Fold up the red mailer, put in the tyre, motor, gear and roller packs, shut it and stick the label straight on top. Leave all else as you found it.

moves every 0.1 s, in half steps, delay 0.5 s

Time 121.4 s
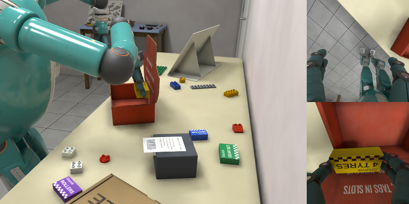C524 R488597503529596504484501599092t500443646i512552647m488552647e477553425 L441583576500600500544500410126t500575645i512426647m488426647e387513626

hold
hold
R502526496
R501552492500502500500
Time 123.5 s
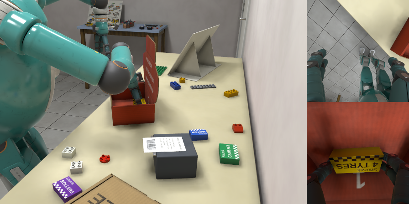C524 R487621509529596505483500599092t500443645i512552647m488552647e473565432 L441583576500600500544500410126t500575645i512426647m488426647e387513626

hold
Rt500501500
hold
hold
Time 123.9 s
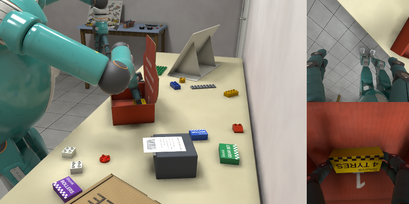C524 R487621509529596505483500599099t500439645i512555647m488556647e473565432 L441583576500600500544500410126t500575645i512426647m488426647e387513626

hold
R500478500
R500436500
R500404500
R500394500
R504418478498502500500
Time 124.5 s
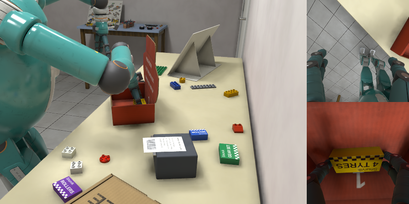C524 R487621509529596505483500599105t500438645i512560647m488560647e473565432 L441583576500600500544500410126t500575645i512426647m488426647e387513626

R506460437498504500500
R509488407500506502500
R510496397500508502500
R510494397500508500500
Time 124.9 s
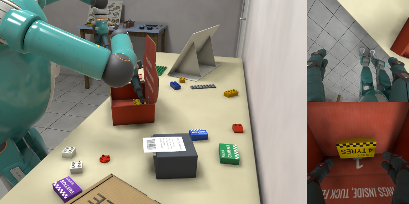C524 R487603509529595505483500599105t500438645i512560647m488560647e476557433 L441583576500600500544500410126t500575645i512426647m488426647e387513626

R508496399500508500500
R508496399500506500500
R510496397498506500500
R510496399498508500500
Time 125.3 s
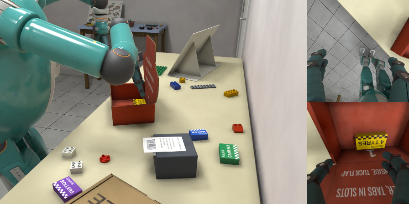C524 R489597492529596504487500599105t500438645i512560647m488560647e475554417 L441583576500600500544500410126t500575645i512426647m488426647e387513626

R510496401500508500500
R515496402500506500500e445446413
R521496402500506500500
R537498410500508500500
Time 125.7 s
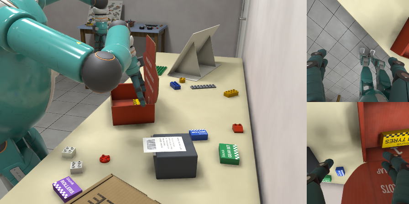C524 R490596470529596503492500600105t500438645i512560647m488560647e468549395 L441583576500600500544500410126t500575645i512426647m488426647e387513626

R562502430500508500500
R584506450498508500500
R595508469498508500500
R598508478500508500500
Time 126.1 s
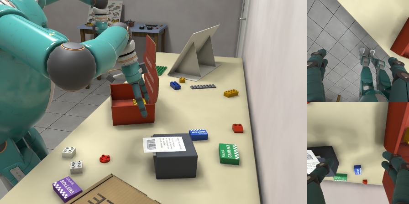C524 R493595448530596501497500600105t500438645i512560647m488560647e456539376 L441583576500600500544500410126t500575645i512426647m488426647e387513626

R599508480500506500500
R599508482500506498500
R599510482500506498500
R599510482500508498500
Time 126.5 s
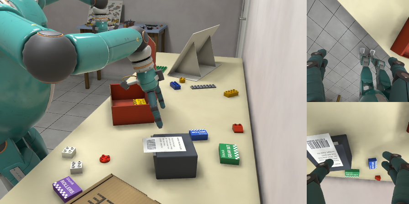C524 R510596436529596499503500600105t500438645i512560647m488560647e454536373 L441583576500600500544500410126t500575645i512426647m488426647e387513626

R599508482498508498500
R599508482498506498500
R601508482500506500500
R577508485500506500500
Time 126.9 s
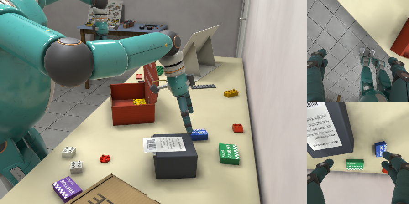C524 R531598432529596498508500600105t500438645i512560647m488560647e461541381 L441583576500600500544500410126t500575645i512426647m488426647e387513626

R538502494
R510500499
hold
R500500500500500498500
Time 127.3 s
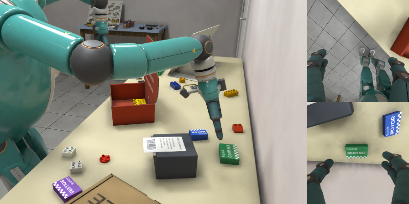C524 R553600428528596496513500599105t500438645i512560647m488560647e470543395 L441583576500600500544500410126t500575645i512426647m488426647e387513626

R500512500t500503500
R500534498t500507501i500497500m500497500
R500552498t500502500i500500499m500499500
R502554498t500504500i500497500m500497500
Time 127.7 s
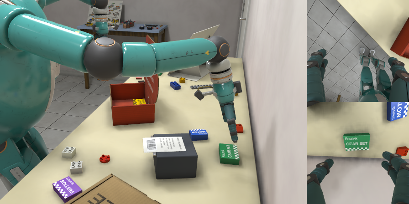C524 R558600427529596496514500599105t500438645i512560647m488560647e472543400 L441583576500600500544500410126t500575645i512426647m488426647e387513626

R500552500t500499500i500499500m500499500
R500548500500502500500t500501500i500498500m500498500
R500544502t500498500i500500499m500500499
R500544500i500501500
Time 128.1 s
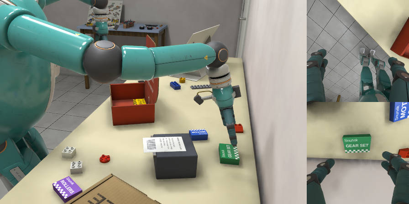C524 R558608426529596496514500599099t500442646i512558647m488558647e472546400 L441583576500600500544500410126t500575645i512426647m488426647e387513626

R500536500i500501500m500501500
hold
hold
hold
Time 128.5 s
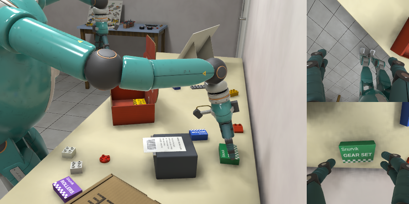C524 R558618426529596496515500599098t500442646i512557646m488557647e472551403 L441583576500600500544500410126t500575645i512426647m488426647e387513626

hold
Rt500505500i500496500m500496500
Ri500495500m500495500
Rt500505500i500495500
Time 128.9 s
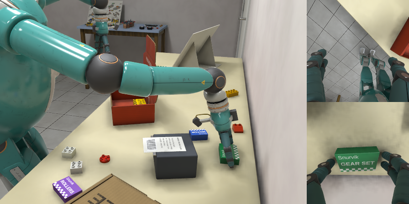C524 R558622426529596496515500599100t500441646i512558647m488558647e472553404 L441583576500600500544500410126t500575645i512426647m488426647e387513626

Ri500495500m500495500
Ri500495500m500495500
Rt500501500i500495500m500495500
Rt500502500i500495500m500495500
Rt500503500i500495500m500495500
Rt500504500i500495500m500495500
Rt500504500i500495500m500495500
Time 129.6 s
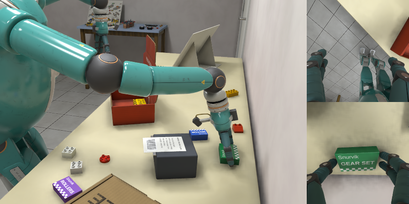C524 R558622426529596496515500599089t500446646i512552646m488552647e472553404 L441583576500600500544500410126t500575645i512426647m488426647e387513626

Rt500504500i500495500m500495500
Rt500501500i500499500m500499500
Rt500504500i500497500m500497500
Rt500508500i500495500m500495500
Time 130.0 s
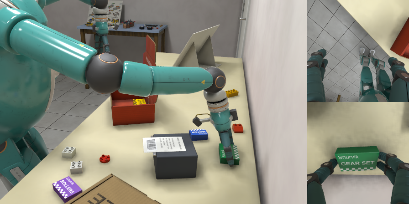C524 R558622426529596496515500599081t500448646i512547646m488547647e472553404 L441583576500600500544500410126t500575645i512426647m488426647e387513626

Rt500510500i500493500m500494500
hold
Rt500510500i500491500m500491500
hold
Rt500510500
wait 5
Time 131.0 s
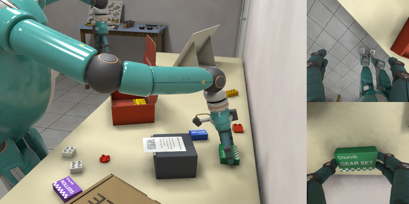C524 R558622426529596496515500599075t500451646i512543647m488543647e472553404 L441583576500600500544500410126t500575645i512426647m488426647e387513626

R500494500
R500454500
R498412500e501454474
R486394501500498500500
R469402507
R439430514500496500500
R412460521500494500500
R396484522500492502500
R394494524500492502500
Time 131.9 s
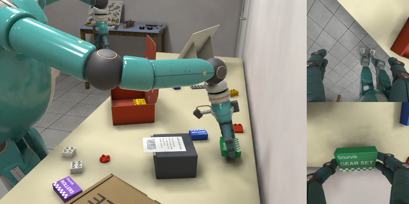C524 R557609426529595496515500599075t500451646i512543647m488543647e471546399 L441583576500600500544500410126t500575645i512426647m488426647e387513626

R394498526500494502500
R394498528502494502500
R392500527502492502500
R394500526500492502500e473480468
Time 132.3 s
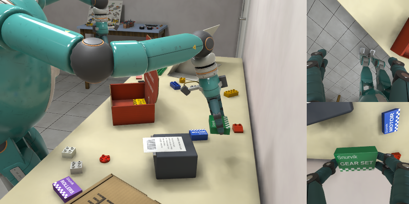C524 R543596430530595496511500599075t500451646i512543647m488543647e464541386 L441583576500600500544500410126t500575645i512426647m488426647e387513626

R394500528500492502500
R395498534500492502500
R406500549500492502500
R420502566500492500500
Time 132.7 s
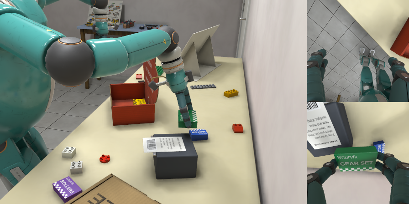C524 R517595436530595498505500600075t500451646i512543647m488543647e457538376 L441583576500600500544500410126t500575645i512426647m488426647e387513626

R442502586502492500500
R458504601500492502500
R468504606500492502500
R470504607500492502500
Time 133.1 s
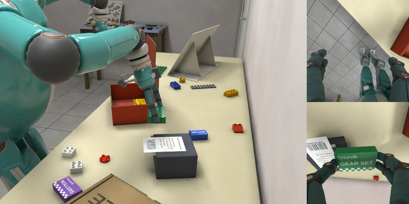C524 R497595442530595500500500600075t500451646i512543647m488543647e454537374 L441583576500600500544500410126t500575645i512426647m488426647e387513626

R470504607500492500500
R472506605500492500500e547508608
R472506605502492500500e544480606
R472504605502494500500e535478609
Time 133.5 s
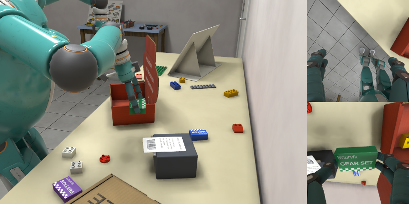C524 R484596464529596502493500600075t500451646i512543647m488543647e465548389 L441583576500600500544500410126t500575645i512426647m488426647e387513626

R470504605500494500500e521490611
R471504597500492502500e514480603
R482502560e510480561
R494500521
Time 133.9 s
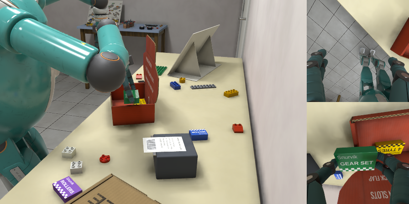C524 R479597485529596503488500599075t500451646i512543647m488543647e476550413 L441583576500600500544500410126t500575645i512426647m488426647e387513626

R500500500502500500500
R502498498
hold
hold
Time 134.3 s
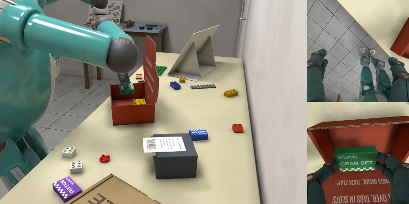C524 R473598506529596504483501599075t500451646i512543647m488543647e480546434 L441583576500600500544500410126t500575645i512426647m488426647e387513626

R500528500
R500554500500498500500
R500566498
R500564500
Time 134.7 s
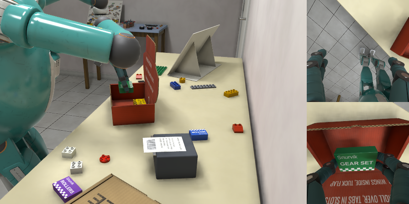C524 R473597507529596505483500599075t500451646i512543647m488543647e480546434 L441583576500600500544500410126t500575645i512426647m488426647e387513626

R498564500
R500560500
R500546500
R500528500
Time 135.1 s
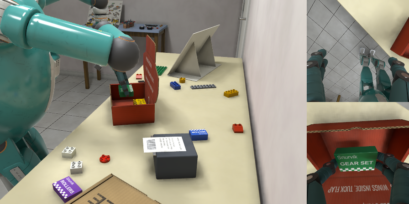C524 R473607507529596505483500598075t500451646i512543647m488543647e478551433 L441583576500600500544500410126t500575645i512426647m488426647e387513626

R500514500
hold
R500500500
hold
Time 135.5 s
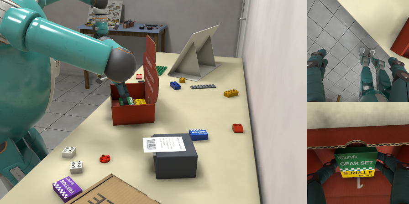C524 R473619507529596505482500598075t500451646i512543647m488543647e476558432 L441583576500600500544500410126t500575645i512426647m488426647e387513626

Rt500508500i500494500m500495500
Rt500503500i500498500m500498500
Rt500499500i500501500m500501500
Rt500498500i500502500m500502500
Rt500497500i500503500m500503500
Rt500496500i500504500m500504500
Rt500495500i500507500m500507500
Rt500498500
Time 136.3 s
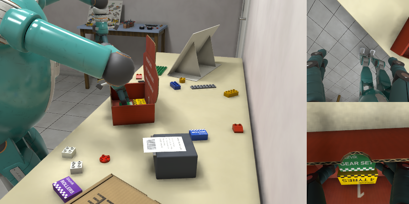C524 R473621507529596505482500598080t500448646i512545647m488545647e476559432 L441583576500600500544500410126t500575645i512426647m488426647e387513626

Rt500501500
hold
Rt500501500
hold
R500494500
R500456500
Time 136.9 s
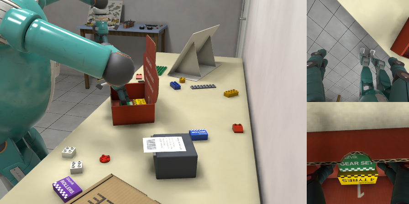C524 R473621507529596505482500598089t500446646i512552647m488552647e476559432 L441583576500600500544500410126t500575645i512426647m488426647e387513626

R500416500
R500398500
R501404492500502500500e516444500
R512438457500518504500
R526472419501536506500
R532494398501544508500
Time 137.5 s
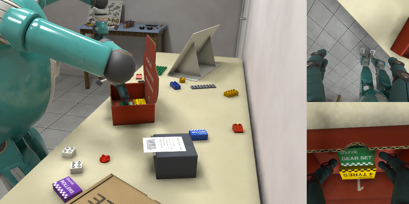C524 R473609507529596506482500598089t500446646i512552647m488552647e477554432 L441583576500600500544500410126t500575645i512426647m488426647e387513626

R532496398503544508500
R532496398503544508500
R532496396501546508500
R532494396501546508500
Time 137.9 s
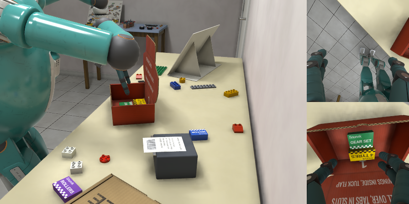C524 R475598498527596502496499600089t500446646i512552647m488552647e479547425 L441583576500600500544500410126t500575645i512426647m488426647e387513626

R532494398503544508500
R534494398503544508500
R539496400503546508500
R554498412503548508500e465466445
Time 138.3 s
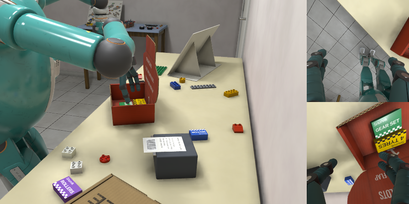C524 R482596475521598496529498596089t500446646i512552647m488552647e474544404 L441583576500600500544500410126t500575645i512426647m488426647e387513626

R573498427503550508500
R590500451505550506500
R602504474507548505500
R608506492506546503500
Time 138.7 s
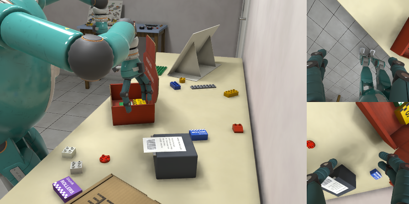C524 R491595451512599492563499578089t500446646i512552647m488552647e465538385 L441583576500600500544500410126t500575645i512426647m488426647e387513626

R607508506506546503500
R601512524506546501500
R593516543506546501500
R586520560506546501500
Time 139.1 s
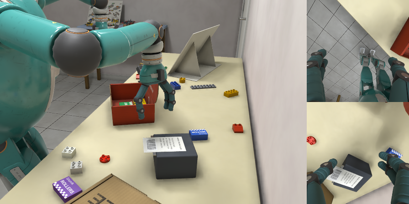C524 R510596442504600493587500550089t500446646i512552647m488552647e464536384 L441583576500600500544500410126t500575645i512426647m488426647e387513626

R575520565506542499500
R544512544504526498500
R516504517
hold
